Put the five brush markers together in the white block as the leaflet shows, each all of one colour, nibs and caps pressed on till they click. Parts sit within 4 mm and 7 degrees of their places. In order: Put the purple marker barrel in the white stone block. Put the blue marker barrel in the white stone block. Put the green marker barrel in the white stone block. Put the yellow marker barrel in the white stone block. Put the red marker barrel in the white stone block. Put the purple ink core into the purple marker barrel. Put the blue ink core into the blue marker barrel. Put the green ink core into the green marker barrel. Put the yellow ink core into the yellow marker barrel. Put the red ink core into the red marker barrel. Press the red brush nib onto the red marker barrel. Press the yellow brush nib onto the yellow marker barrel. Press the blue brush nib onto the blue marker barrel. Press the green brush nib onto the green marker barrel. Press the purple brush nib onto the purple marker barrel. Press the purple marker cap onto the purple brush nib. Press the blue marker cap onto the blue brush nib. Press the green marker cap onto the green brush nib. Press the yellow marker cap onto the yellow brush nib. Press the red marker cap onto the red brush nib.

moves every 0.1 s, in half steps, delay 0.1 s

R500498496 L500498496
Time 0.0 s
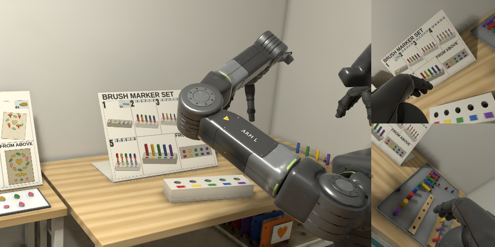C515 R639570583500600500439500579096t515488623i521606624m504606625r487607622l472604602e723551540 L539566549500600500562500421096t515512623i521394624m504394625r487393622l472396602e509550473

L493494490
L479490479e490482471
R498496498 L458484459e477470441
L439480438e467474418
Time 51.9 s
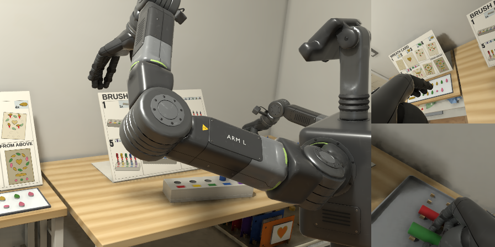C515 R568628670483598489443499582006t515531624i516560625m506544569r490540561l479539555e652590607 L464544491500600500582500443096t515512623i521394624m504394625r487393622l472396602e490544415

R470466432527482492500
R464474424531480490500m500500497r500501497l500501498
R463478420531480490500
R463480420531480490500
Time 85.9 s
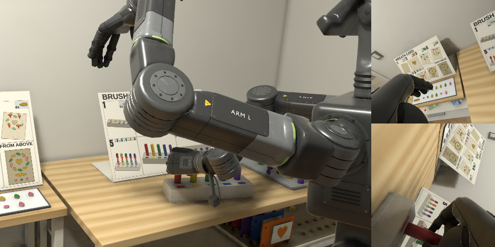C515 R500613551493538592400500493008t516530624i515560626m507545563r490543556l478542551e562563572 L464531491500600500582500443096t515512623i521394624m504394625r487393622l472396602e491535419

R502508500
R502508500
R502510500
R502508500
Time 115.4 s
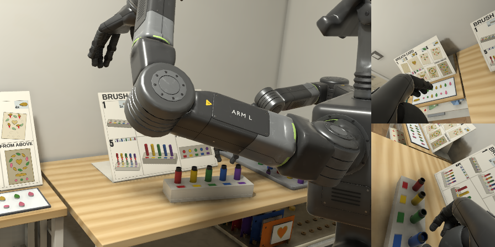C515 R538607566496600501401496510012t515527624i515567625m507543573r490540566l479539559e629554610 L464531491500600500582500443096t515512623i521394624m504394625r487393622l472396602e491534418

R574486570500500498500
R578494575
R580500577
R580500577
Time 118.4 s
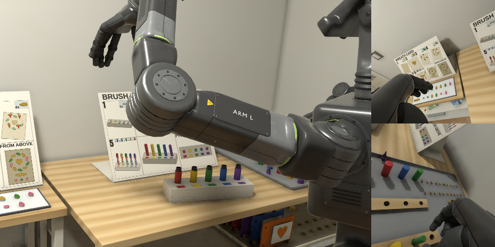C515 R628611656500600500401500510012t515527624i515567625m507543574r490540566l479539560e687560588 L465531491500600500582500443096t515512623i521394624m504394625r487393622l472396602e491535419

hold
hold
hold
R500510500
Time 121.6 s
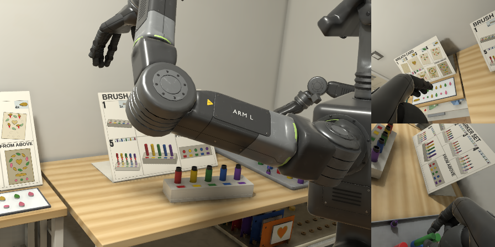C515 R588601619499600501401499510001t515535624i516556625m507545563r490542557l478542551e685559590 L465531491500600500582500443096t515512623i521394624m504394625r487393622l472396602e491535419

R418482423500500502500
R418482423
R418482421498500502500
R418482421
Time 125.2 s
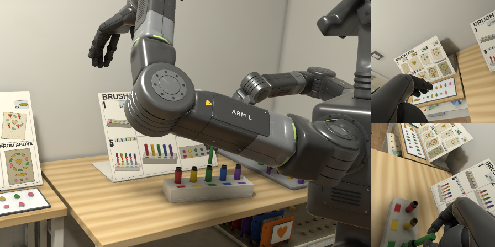C515 R525596561496600501401496510001t515535624i516556625m507545563r490542556l478542551e613547607 L464531491500600500582500443096t515512623i521394624m504394625r487393622l472396602e491534418

R502510498
R502510498
R502508500
R502508500
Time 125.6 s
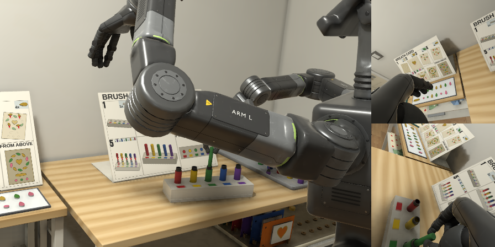C515 R525599561496600500401496510001t515535624i516556625m507545563r490542556l478542551e613549608 L464531491500600500582500443096t515512623i521394624m504394625r487393622l472396602e491534418

R502510500
R504510500
R504510500
R502510500
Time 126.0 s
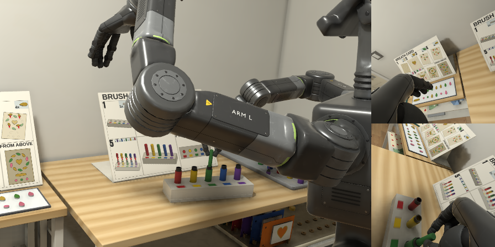C515 R525601561496600500401496510001t515535624i516556625m507545563r490542556l478542551e613550608 L464531491500600500582500443096t515512623i521394624m504394625r487393622l472396602e491534418

R502510500
R502508500
R502508498
R502510498
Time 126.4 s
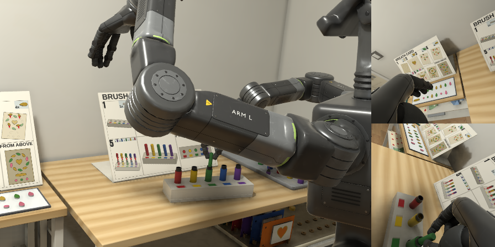C515 R525604561496600501401496510001t515535624i516556625m507545563r490542556l478542551e613551608 L464531491500600500582500443096t515512623i521394624m504394625r487393622l472396602e491534418

R502510498
R502510500e496498498
R502510500
R502508500
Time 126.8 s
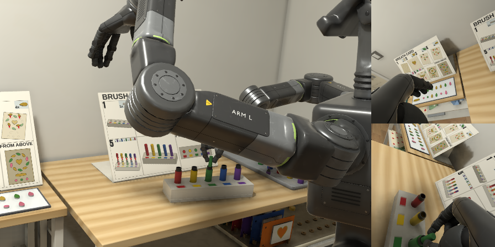C515 R525606561496600500401496510001t515535624i516556625m507545563r490542556l478542551e613552608 L464531491500600500582500443096t515512623i521394624m504394625r487393622l472396602e491534418

R502510500
R502508500
R502504500
hold
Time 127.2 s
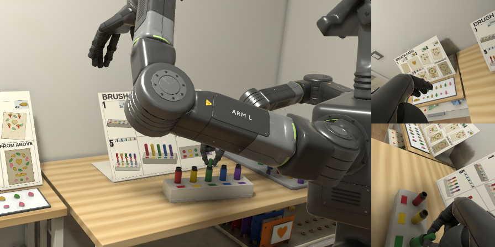C515 R525608561496600501401496510001t515535624i516556625m507545563r490542556l478542551e613553608 L464531491500600500582500443096t515512623i521394624m504394625r487393622l472396602e491534418

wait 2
Rt501507498i501494498
Rt500501500i500499500
Rt500499500i500501500
Rt500498500i500501500
Rt500498500i500502500
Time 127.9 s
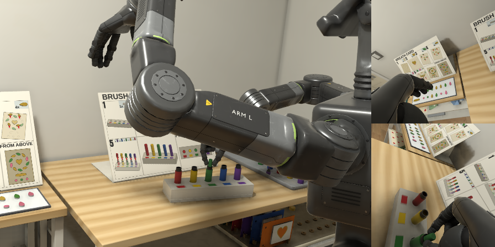C515 R525608561496600501401496510003t515533624i516558626m507545563r490542556l478542551e613553608 L464531491500600500582500443096t515512623i521394624m504394625r487393622l472396602e491534418

Rt500498500i499503500
Rt500494500i499508500m500500502r500500503l500499501
Rt500496500m500499507r500499504l501498505
Rm499500505r500497505l500499504
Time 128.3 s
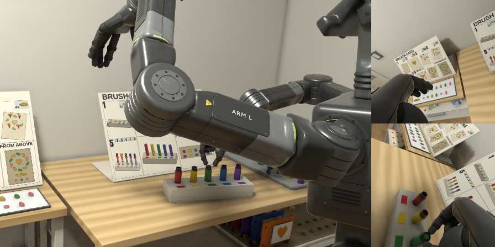C515 R525608561496600501401496510008t515530624i515561625m507545563r490542557l478541551e613553608 L464531491500600500582500443096t515512623i521394624m504394625r487393622l472396602e491534418

Rt500499500m499500503r500499505l500499503
R502496498m500499504r500499504l500500502
Rr500501503
R506490502m500500505r500500502l500500502
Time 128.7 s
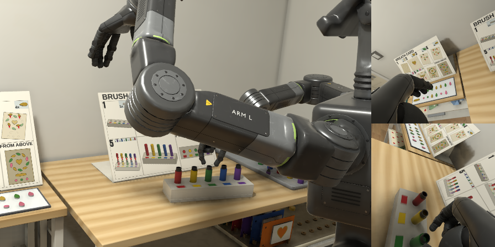C515 R525608561496600501401496510013t515527624i515567625m506544569r490540563l478540556e613553608 L464531491500600500582500443096t515512623i521394624m504394625r487393622l472396602e491534418

R514482509m500500502r500500502
R531476522m500501502l500500502
R556476541
R575482556500500498500
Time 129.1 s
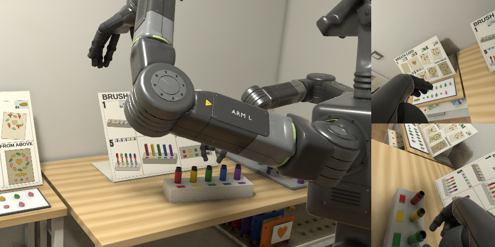C515 R527605563496600501401496510013t515527624i515567625m507543573r490540566l478540558e617552609 L464531491500600500582500443096t515512623i521394624m504394625r487393622l472396602e491534418

R584490563l501499501
R586496563
R588500565
R586500565
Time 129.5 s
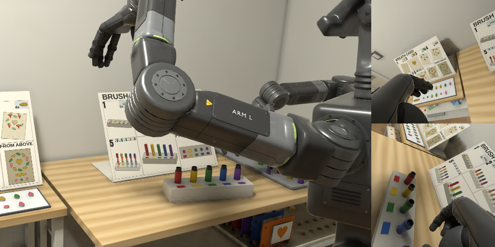C515 R544603576496600501401496510013t515527624i515567625m507544574r490540566l479539560e640553610 L464531491500600500582500443096t515512623i521394624m504394625r487393622l472396602e491534418

R586502565500500498500
R588502565
R588502565
R586500567500500498500
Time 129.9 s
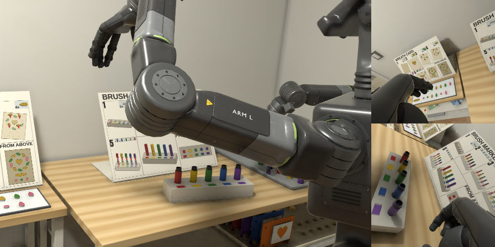C515 R562604589497600501401497510013t515527624i515567625m507544574r490540566l479539560e665556603 L464531491500600500582500443096t515512623i521394624m504394625r487393622l472396602e491535419

R586502565
R586502565500500498500e571514450
R584502565500500498500e561516453
R584500565e553518453
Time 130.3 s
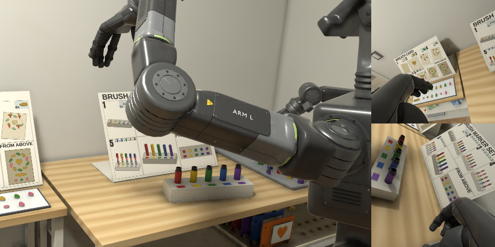C515 R580605603498600500401497510013t515527624i515567625m507544574r490540566l479539560e683558592 L465531491500600500582500443096t515512623i521394624m504394625r487393622l472396602e491535419

R586500565500500498500e545514457
R586502563e536512460
R586502565e528512468
R584502565
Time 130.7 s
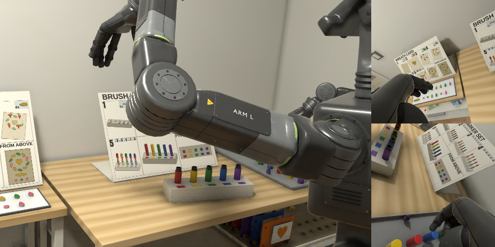C515 R599605617498600500401498511013t515527624i515567625m507544574r490540566l479539560e693561582 L465531491500600500582500443096t515512623i521394624m504394625r487393622l472396602e491534418

R584502565500500498500
R586502565
R584502565
R582508563500500496500e500508500
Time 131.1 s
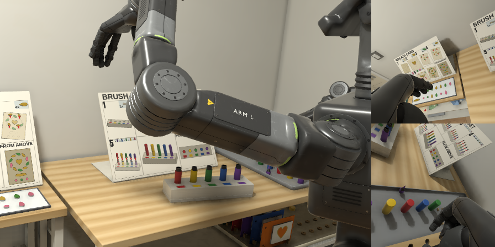C515 R617606631498600500401498511013t515527624i515567625m507544574r490540566l479539560e696563578 L465531491500600500582500443096t515512623i521394624m504394625r487393622l472396602e491534418

R577516559
R559520546
R536518528
R517514513
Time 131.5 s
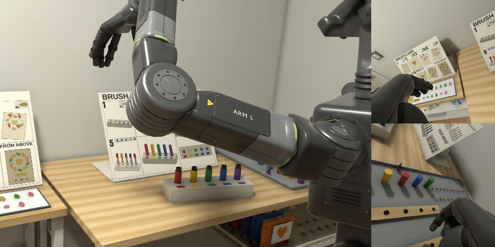C515 R633609643500600500401500511013t515527624i515567625m507544574r490540566l479539560e696564578 L465531491500600500582500443096t515512623i521394624m504394625r487393622l472396602e491535419

hold
hold
R498498498
hold
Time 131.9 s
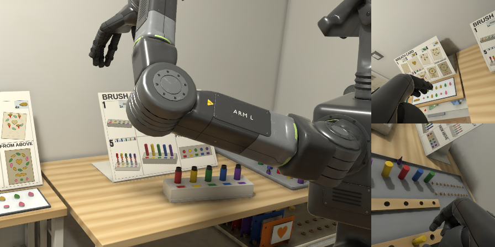C515 R635611645500600500401500510013t515527624i515567625m507544574r490540566l479539560e696564578 L465531491500600500582500443096t515512623i521394624m504394625r487393622l472396602e491535419

hold
hold
R498498498
R496498496
hold
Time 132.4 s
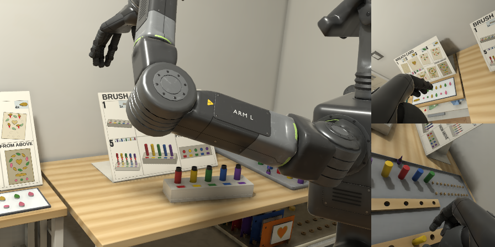C515 R635611645500600500401500511013t515527624i515567625m507544574r490540566l479539560e696564578 L465531491500600500582500443096t515512623i521394624m504394625r487393622l472396602e491535419

hold
hold
R498508500
R496520502
R496530500
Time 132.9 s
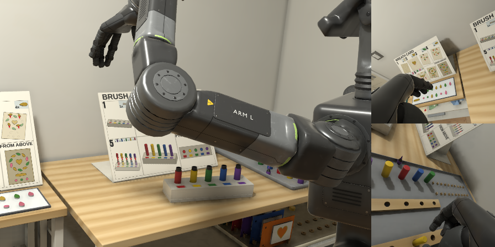C515 R635612645500600500401500511013t515527624i515567625m507544574r490540566l479539560e696564578 L465531491500600500582500443096t515512623i521394624m504394625r487393622l472396602e491535419

R498530500t500501501i500497500
R500524498t500504501i500495500
R500514498t500504500i500495500
Rt500506500i500494500
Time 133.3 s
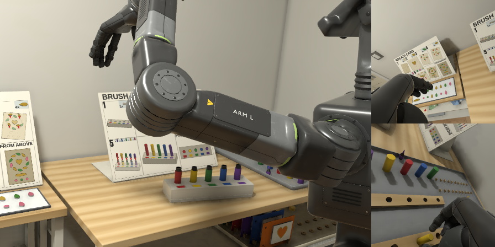C515 R635618645500600500401500511011t515528625i515564626m507544574r490540566l479539560e695564579 L465531491500600500582500443096t515512623i521394624m504394625r487393622l472396602e491535419

Rt500506500i501494500
Ri501494500
Rt500506500i501494500
Rt501505498i501494498
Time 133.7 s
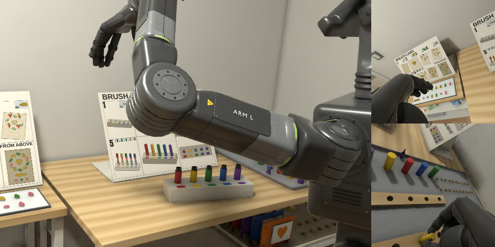C515 R635619645500600500401500511002t515534625i516558626m507544574r490540566l479539560e695564579 L465531491500600500582500443096t515512623i521394624m504394625r487393622l472396602e491535419

Rt501511496i501489496m500500497r500500497l500500498
Rt502515494i503485493
R498494498m500500497r500500497l501500497
R498486498t502516495m500500497r500500497l501501497
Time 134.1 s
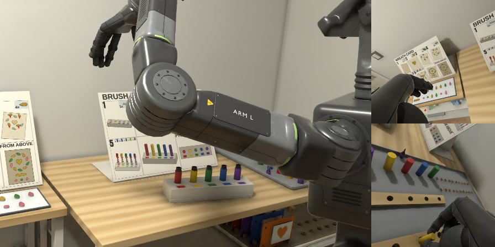C515 R635619645500600500401500511000t515535624i516557626m507544572r490540564l479539558e695564579 L465531491500600500582500443096t515512623i521394624m504394625r487393622l472396602e491535419

R496474498m500500497r500500497
R494462496i501485495m500500497r500500497l500500498
R481454485m500500497r500500497l500500498
R458450467
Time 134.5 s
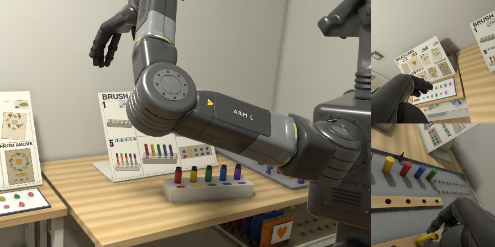C515 R634615645500600500401500511000t514536624i517557626m507544568r491540561l479540555e696564579 L465531491500600500582500443096t515512623i521394624m504394625r487393622l472396602e491535419

R435456452m500500497r500501497l500501498e504504496
R419468441500500502500
R412474435t503515495m500500497l500501498
R412480433m500501498r499501499
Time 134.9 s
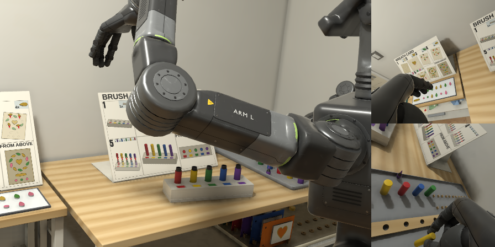C515 R622606636500600500401500511000t514536624i516557626m507544565r491541557l479540552e696564578 L465531491500600500582500443096t515512623i521394624m504394625r487393622l472396602e491534418

R410482433
R410482433
R410482433r500502499l500501499
R410482433500500502500e468496538
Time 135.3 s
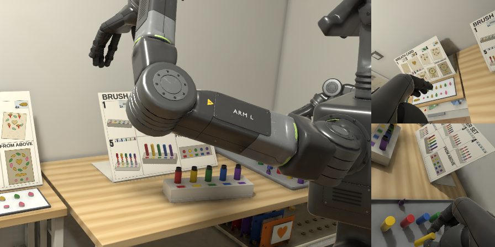C515 R604603622500600500401500511000t514535624i516557626m507545563r490541556l478541551e693561582 L465531491500600500582500443096t515512623i521394624m504394625r487393622l472396602e491534419

R410484433
R408484433
R410484433500500502500
R412484433
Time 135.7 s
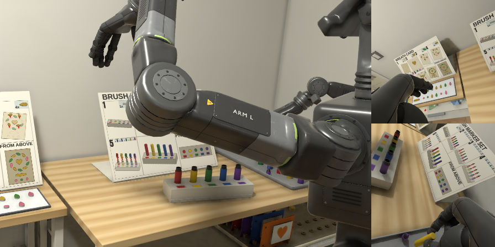C515 R584600608499600500401499511000t514535624i516557626m507545563r490543556l478542550e684559591 L465531491500600500582500443096t515512623i521394624m504394625r487393622l472396602e491534419

R410482433
R410482433500500502500
R410484433
R412484433500500502500e397474540
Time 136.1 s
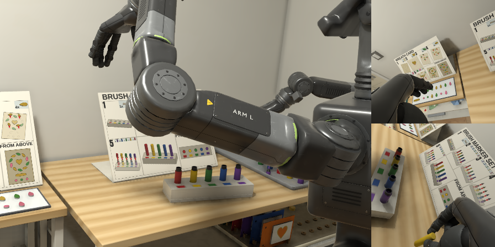C515 R565596595498600500401498511000t514535624i516557626m507545563r490543556l478542550e668555602 L465531491500600500582500443096t515512623i521394624m504394625r487393622l472396602e491534419

R412484433e390468532
R412482433
R414484433500500502500
R412484433
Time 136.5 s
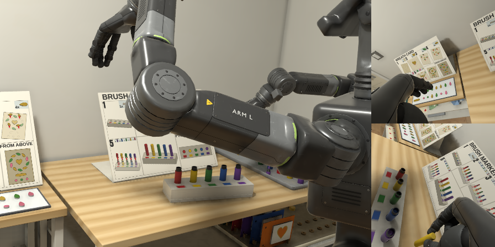C515 R546593581498600500401498510000t514535624i516557626m507545563r490543556l478542550e644550609 L464531491500600500582500443096t515512623i521394624m504394625r487393622l472396602e491534419

R412484433
R412486433e381478487
R416492435500500504500e393480480
R419498439
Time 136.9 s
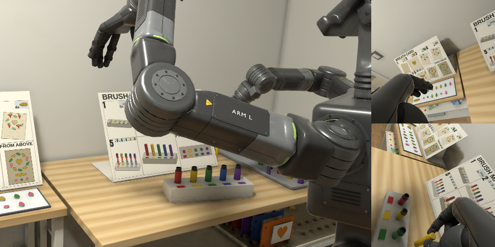C515 R527591567498600500401498510000t514535624i516557626m507545563r490543556l478542550e619545608 L464531491500600500582500443096t515512623i521394624m504394625r487393622l472396602e491535419

R435504448t504515495
R460512468
R483512487
hold
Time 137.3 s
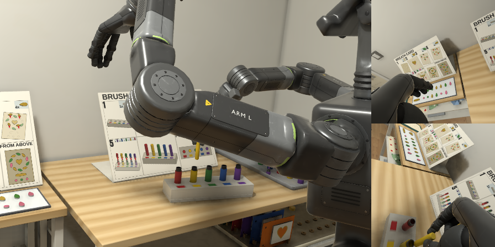C515 R513592556497600500401497510001t515535624i516557626m507545563r490543556l478542550e602544603 L464531491500600500582500443096t515512623i521394624m504394625r487393622l472396602e491534418

R502498500
hold
hold
hold
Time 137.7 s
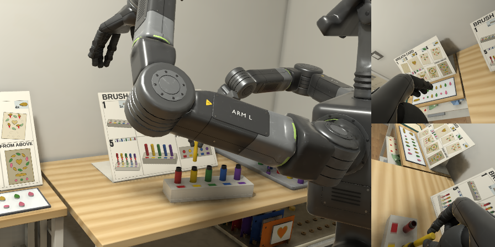C515 R512593556496600500401496510001t516535624i516557626m507545563r490543556l478542550e601545603 L464531491500600500582500443096t515512623i521394624m504394625r487393622l472396602e491534418

hold
R504498502
R506498502
hold
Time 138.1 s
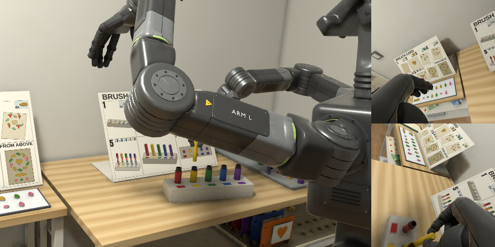C515 R512593556496600500401496510001t516535624i516557626m507545563r490543556l478542550e601545603 L464531491500600500582500443096t515512623i521394624m504394625r487393622l472396602e491534418

R504498500
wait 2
R502500502
R504502504
R504506504
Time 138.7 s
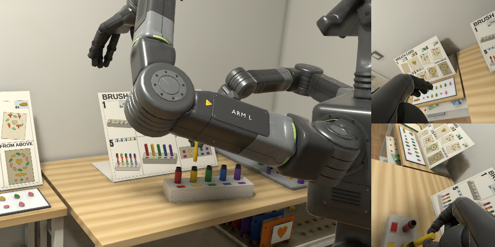C515 R513593556496600500401496510001t516535624i516557626m507545563r490543556l478542550e601545603 L464531491500600500582500443096t515512623i521394624m504394625r487393622l472396602e491534418

R502508502t502515495
R502510500
R502510498
R504508498
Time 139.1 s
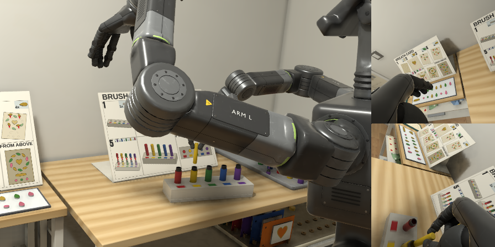C515 R513595557496600500401496510001t516535624i516557626m507545563r490543556l478542550e601546604 L464531491500600500582500443096t515512623i521394624m504394625r487393622l472396602e491534418

R502508500
R502508500
R502510500
R504510500
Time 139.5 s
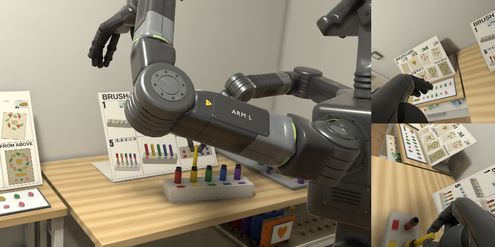C515 R513597557496600500401496510001t516535624i516557626m507545563r490543556l478542550e601547604 L464531491500600500582500443096t515512623i521394624m504394625r487393622l472396602e491534418

R504508500
R502508500
R502508500502500500500
R502510500t501515495i503484494
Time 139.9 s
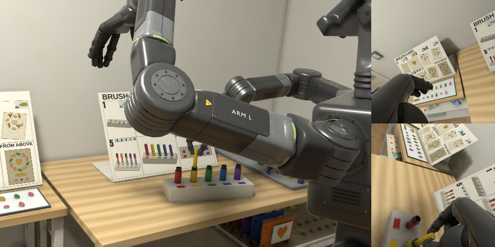C515 R513600557496600500401496510001t516535624i516557626m507545563r490543556l478542550e601549604 L464531491500600500582500443096t515512623i521394624m504394625r487393622l472396602e491534418

R502508500
R502508500
R502508500
R502510498
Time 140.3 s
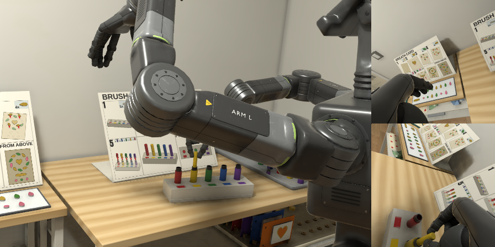C515 R513602557496600501401496510001t515535624i517557626m507545563r490543556l478542550e601550604 L464531491500600500582500443096t515512623i521394624m504394625r487393622l472396602e491534418

R502510498
R504510500e500500500
R504508500
R502508500
